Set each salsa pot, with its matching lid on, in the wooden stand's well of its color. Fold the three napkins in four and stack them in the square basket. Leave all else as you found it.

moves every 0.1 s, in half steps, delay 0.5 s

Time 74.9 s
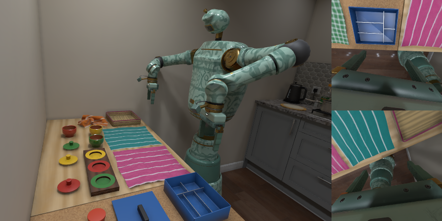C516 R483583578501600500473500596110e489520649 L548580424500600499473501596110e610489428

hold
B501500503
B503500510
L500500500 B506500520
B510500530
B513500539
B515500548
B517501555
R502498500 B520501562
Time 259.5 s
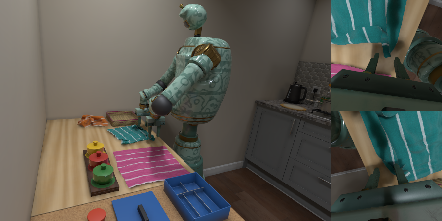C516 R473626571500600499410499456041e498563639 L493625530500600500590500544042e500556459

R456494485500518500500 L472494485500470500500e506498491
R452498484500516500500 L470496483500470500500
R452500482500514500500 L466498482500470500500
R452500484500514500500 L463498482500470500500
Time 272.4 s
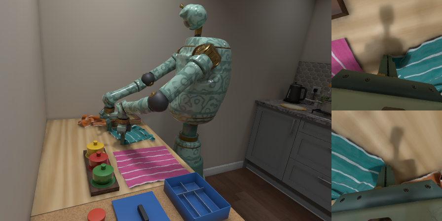C516 R419634555500600500400500507002e474547590 L449633510500600500499500600002e496552461

R506456501500496500500 L501456492502524500500
R504456501498494500500 L501456492502522500500
R504456501496494497500 L501458492504522503500
R506458503494494497500 L501458492504526503500
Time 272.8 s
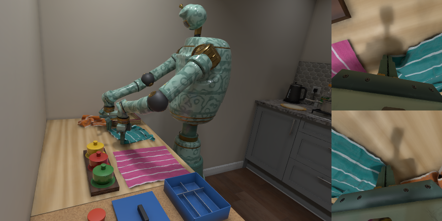C516 R419631555501600500400501506002e474548592 L449631509500600500504500600002e496552460

R506456503494492497500 L502456490504526503500
R506458503494492497500 L501458492506524503500
R504460503494492497500 L501460492506522503500
R504464503494494497500 L501464492504520503500
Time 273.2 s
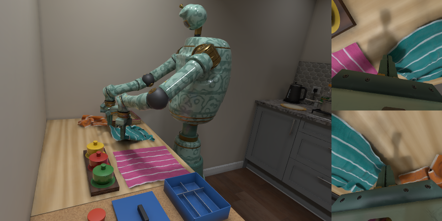C516 R420622555500600499400500502002e474550600 L450621507499600501520499598002e495548455

R502472502496496497500 L501472494504516503500
R504482501498496498500 L501482496502512502500
R502490500 L500492498
hold
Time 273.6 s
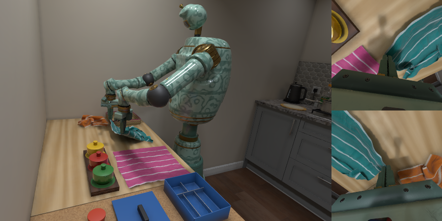C516 R421612556503600495400502496002e473550606 L450612505497600505538496592002e496543449

hold
hold
hold
R500484500498500502500 L501484496502502502500
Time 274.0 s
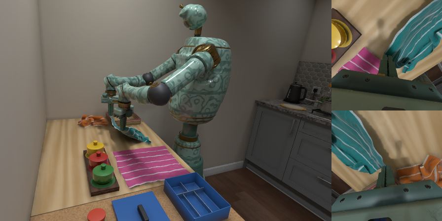C516 R421607556504600493400504493002e473549608 L450607504496600507548496587002e497541445

R500468500493498503500 L499468494501506506500
R498452502491498507500 L500452490500508510500
R498442500488496508500 L498442488502510514500
R498436500487496508500 L498436488502512514500
R498436500487496506500 L498436488500512514500
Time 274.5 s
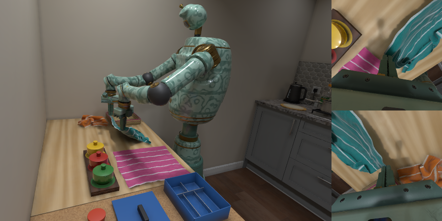C516 R421606556504600493400504493002e473549608 L450607504496600507549496587002e496540445

R496436501487496506500 L496436487500512514500
R496436501487496508500 L496438489502510514500
R496436499488498508500 L497436491500510514500
R496436499490498509500 L495436491498510514500
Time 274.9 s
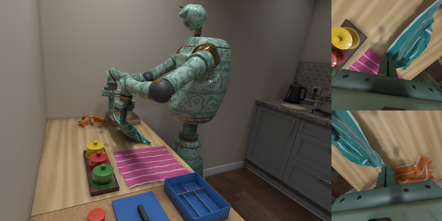C516 R421595556499599485401498490002e472549614 L449596502488599509554499584002e498536440

R496436499490498509500 L495438491496508512500
R494434499490498509500 L493436491496508513500
R494436499492498509500 L493434493496508513500
R496436499492498511500 L493436493494508513500
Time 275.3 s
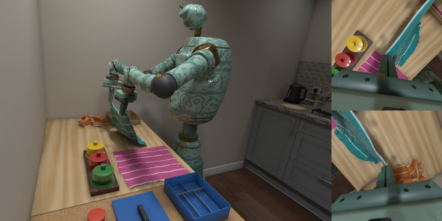C516 R420581556494597475401491488002e471546620 L449582499477597511561505579002e500530434

R496440499492498509500 L495440493494506511500
R496444499492500509500 L495444495496506512500
R496458499495500507500 L495458495496504510500
R498472500 L498472498497504506500
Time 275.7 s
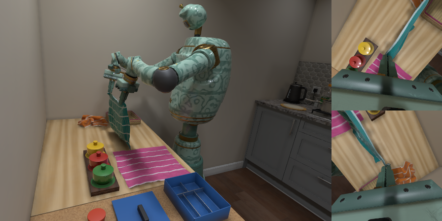C516 R419567556488594469402484488002e469542624 L447568498468594510565514575002e501523430

R500486502498500502500 L500488500498502502500
R500496502
hold
hold
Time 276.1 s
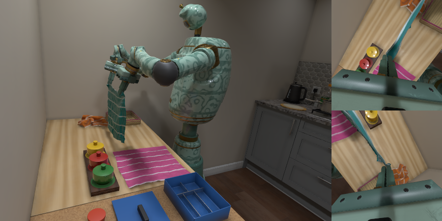C516 R418555555482591463404476488002e467537627 L446555496460591509567522571002e500517428

hold
hold
hold
hold
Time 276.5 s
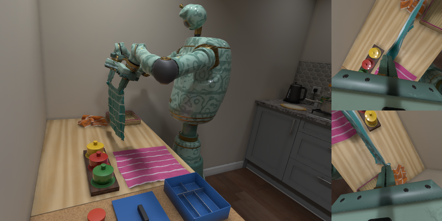C516 R417552555481590462404475488002e467536627 L446553496459591508567524570002e500515428

L502498498
hold
hold
hold
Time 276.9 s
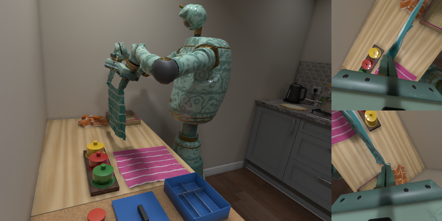C516 R417553555481590462404475488002e467536627 L446553496459591508567524570002e500515428

hold
hold
hold
hold
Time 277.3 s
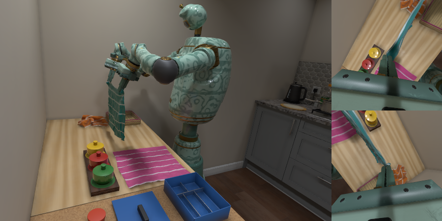C516 R417553555481590462404475488002e467536627 L446552496459591508567524570002e500515428

hold
hold
hold
hold
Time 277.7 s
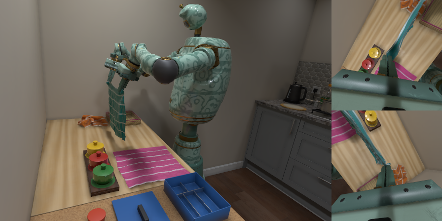C516 R417553555481590462404475488002e467536627 L446552496459591508567524570002e500515428

hold
hold
hold
R505508505502500498500 L503508505
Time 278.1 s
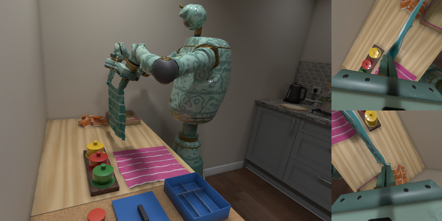C516 R417553555481590462404475488002e467536627 L446552496459591508567524570002e500515428

R508518512 L508516512500500498500
R513526516502500498500 L515524519501500496500
R519530519503498496500e516522513 L521528522501500496500
R523532518505498495500 L525530522501500496500
R525530518507500495500 L527530521499500494500
R530530517509500497500 L530530517499500492500
R532530517507500497500 L532530515497500491500
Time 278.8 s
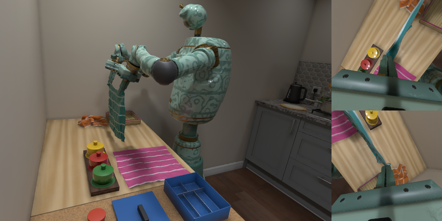C516 R419555557482591463404476488002e468537628 L447555498460591509567523570002e499516429

R532528515507500497500 L532528515497502491500
R532526515507500497500 L532526515499502492500
R532528515507500495500 L532528515499500492500
R532528515507500495500 L534530516499500492500
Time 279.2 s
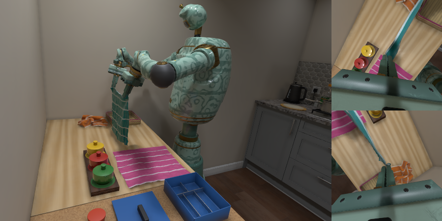C516 R424562561485593466403479486002e471541631 L452562503463593509568520571002e498519431

R530530515507500495500 L534530516499500492500
R530530515509500495500 L532528515499500492500
R530528515509500495500 L530528515499500492500
R530530515507500495500e517514509 L530530513499502492500
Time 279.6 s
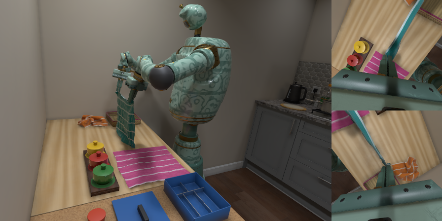C516 R431569564487595471403482485002e474543636 L458568506469595508569517570002e497522433

R530530515507500495500 L532530513499502492500
R530530515507500495500 L532528515499500492500
R532528515507498495500 L532530515499500492500
R532528515507498495500 L530530515499500492500
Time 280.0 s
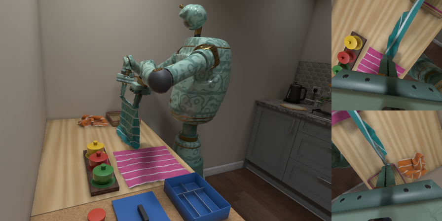C516 R436574567490596476402486485002e477545639 L465574509474596508570513570002e496526435

R530530515507500495500 L532528513500500490500
R530530515507500495500 L532528513500500490500
R530530515507500495500 L532530515499502492500
R530528515507500495500 L532528515499502492500e504528515
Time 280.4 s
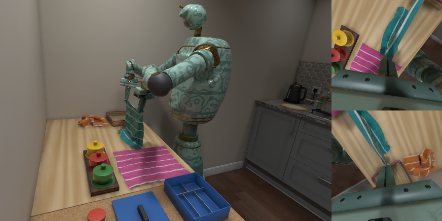C516 R444582570494598481402491484002e481547641 L472582513481598507571509570002e496529438

R530528515507500495500 L530528515499500492500
R530528515507500495500 L530528515499500492500
R528528515507500497500 L530528513499500492500
R526526512507500497500e520512503 L528524513499500494500
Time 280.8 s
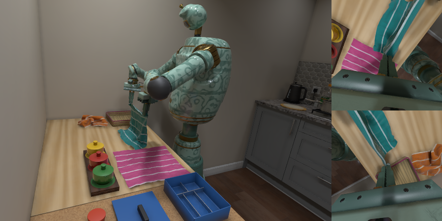C516 R450589574498599486402495483002e484549644 L479588516488599507572504570002e496534440

R519518509505500497500 L521518510499500496500
R513510506 L513512504501500496500
R508506503
R502502502 L502500500
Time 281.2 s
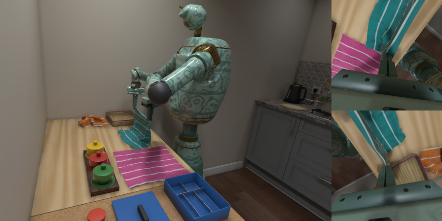C516 R457595577501600491401500483002e487551646 L485595519493600506572500569002e496539444

hold
hold
hold
R500498500502500500500
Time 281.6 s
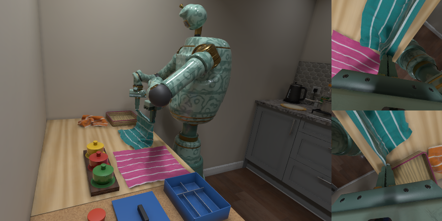C516 R461599579503600493402502483002e490553647 L489599521497600506572498570002e497542446

hold
hold
hold
R493502495500502498500 L501504496500496500500
R486506486 L497510493502490500500
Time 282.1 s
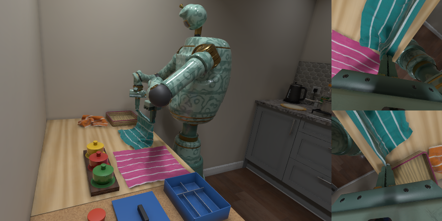C516 R461599579503600494402502483002e490553647 L489599521497600506572498570002e497542446

R479508478498504498500 L493514491504482499500
R472508475499506496500 L494516489506478499500
R468508472499506496500 L494518489506476501500
R470510473499506496500 L492518488506476501500
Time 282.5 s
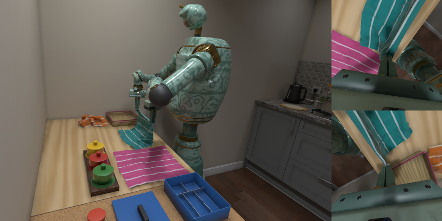C516 R460599579503600494401502483002e490553647 L489599521497600506571498570002e497542446

R472512475499506496500 L492520488506476499500
R472514475499506496500 L490520488506478499500
R473520477499508496500 L488522486508478499500
R475524478499508496500 L486524486509478497500
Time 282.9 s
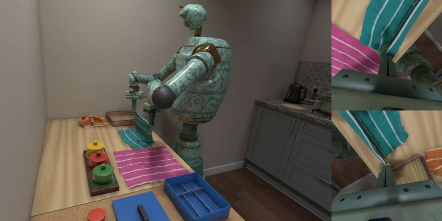C516 R455601574506600493401505486002e487554642 L488602519496599509561495579002e501544443

R477526478499508496500 L486526486509478497500
R477526480499508496500 L484526485509480497500
R477526480499508496500 L485526483509480497500
R475526480499508496500 L484526485509480497500
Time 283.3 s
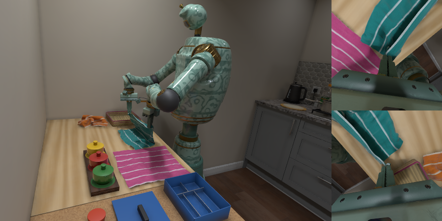C516 R449604568510599492401509491002e483554634 L485606516494599513547491588002e505545440

R475526478499508496500 L484524485507480497500
R477526478499508496500 L484526485507478497500
R477528482501510496500 L484526485509478497500
R478530484501510496500 L484526487509480495500
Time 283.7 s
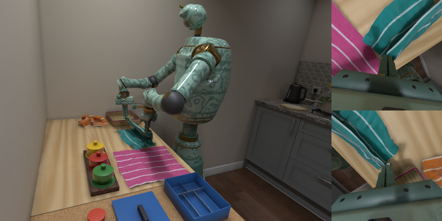C516 R443610563513599491401513497002e481556626 L482612513494598518532484594002e511546437

R478530484501510496500 L484528487507480493500
R478530484501510496500 L482526487507480495500
R480530485501508496500 L484524489507480495500
R482526487501508496500 L488522490507484495500
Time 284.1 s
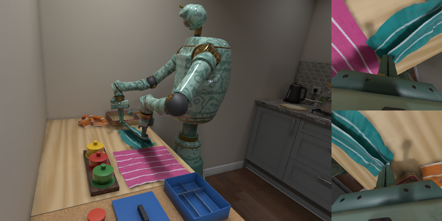C516 R438616559517598489402517503002e479556617 L478618510493597523516478596002e514547435

R488518490501506496500 L489518492505488497500
R493510495500504498500 L493512495504490499500
R496504497
hold
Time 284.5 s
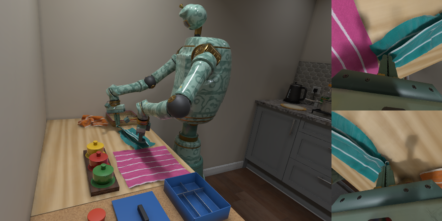C516 R433623555520597488403521510002e477554608 L474624507493596528500472596002e516549435

hold
R500500502
L500500500
R502502502 L494500497
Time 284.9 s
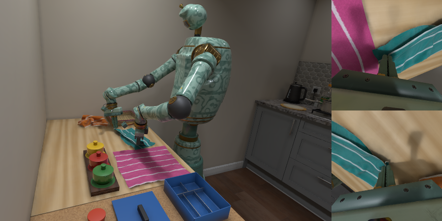C516 R431627553522597488404524514002e475551599 L472628505493595531491469595002e518550436

R506504503 L491502492
R508508503 L486504489
R510510504 L482506487500498500500
R508512503 L486508489
R506514503 L491510492
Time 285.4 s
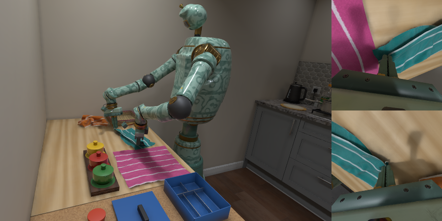C516 R431627553522597488404524514002e475551599 L472628505493595531492469595002e518550436

R506512503 L495512495
R504508501 L500510498
hold
hold
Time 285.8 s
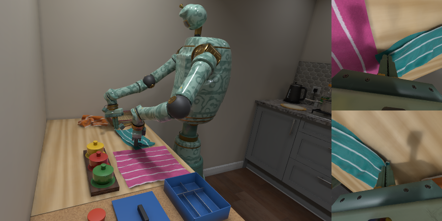C516 R432629554522597488404524514002e476552600 L469629503493595531491469595002e517550436

hold
R498498502500502502508 L501498496500500500510
R493498503500502502521 L501498492500500500521
R489496502 L504496488
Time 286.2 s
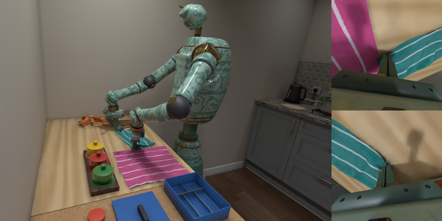C516 R433632554522597488404524514002e477553600 L468631502493595531491469595002e517550437

R488496502500500500505 L504496487500500500505
R491496503 L504498490
R493496503 L503498494
hold
L500498498
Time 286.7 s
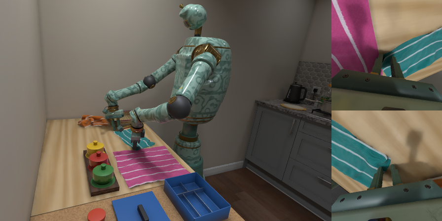C516 R432631555521597488404523515023e477553600 L468631501493595531491469595023e517550436

hold
hold
R500490500 L500484498500500500503
R500480502498500500504 L503470494500500500505
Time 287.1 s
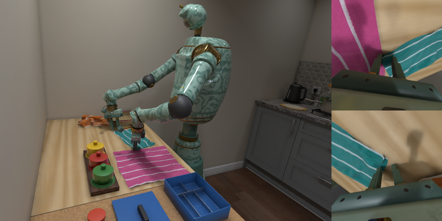C516 R430631555521597488404523515028e475552599 L469631499493595531491469595028e518549434

R500468502 L501458494500504502500
R500462502 L499452496497508504500
R504460503502500502500 L498458498493516505500
R510460504501504506505 L500468500491524507504
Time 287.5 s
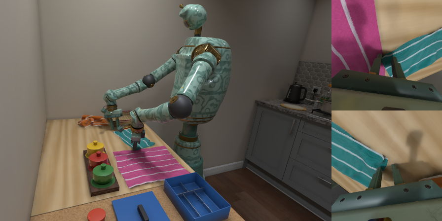C516 R430631555521597488404523515028e475551599 L469631499493595531491469595028e518549434

R515464505501506508500 L498470502490530509500
R519466505501506508500 L495470503490530509503
R519464505501506508500 L495470503490530509500
R522466504501506508504 L495470503490530509500
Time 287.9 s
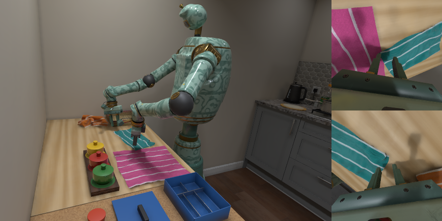C516 R430623556521597487404523515032e475552603 L469621497492595529496470595033e518545431

R520468503501506508500 L495472503491528507500
R517470505501504508500 L495472503493524507500
R513478504499504504500 L497478504493518505500
R508486501500502502500 L498486502495512503503
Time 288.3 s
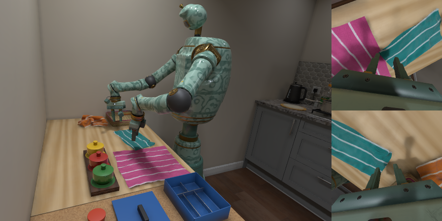C516 R433615557514598487403516519037e478555612 L468615498492597524518478596040e516542430

R504492501 L500494500498506502500
hold
L500500500
hold
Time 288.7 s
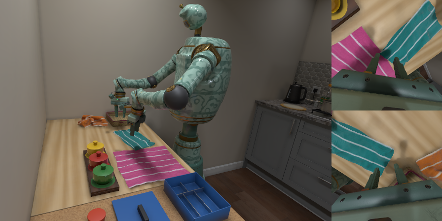C516 R437609558507599487403510523041e480556619 L467608498491598520538485591040e513539430

hold
hold
R506500499500504502500 L498498502500508500500
R514500500500508502503 L495498505500518502500
